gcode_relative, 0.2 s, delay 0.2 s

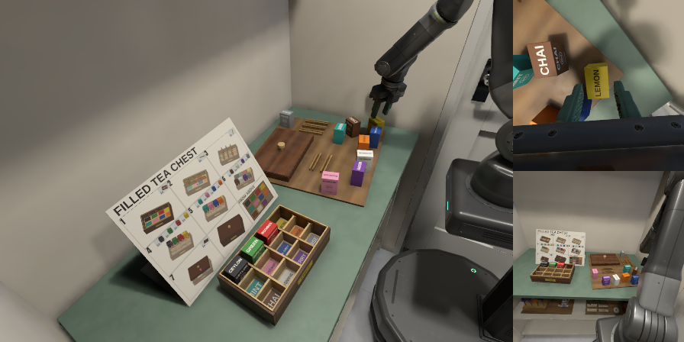R 416 -280 104, 15 -13 -98, -69 -72 0, 41. Base. Camera 348 755 667, 41 -65 -64, -89 -45 -11

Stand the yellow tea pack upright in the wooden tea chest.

G91 G1 X3.0 Y0.7 Z-12.9 A0.0 B0.0 C0.0 S51.0
